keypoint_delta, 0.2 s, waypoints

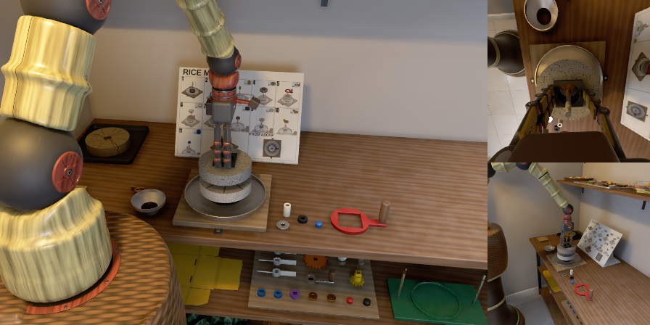R -46 680 1095, 0 100 -1, 11 1 99, 61. Base. Camera 840, 1 54 84, 100 -1 0

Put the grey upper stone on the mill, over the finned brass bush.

R500524498498500484502500516 B501500500
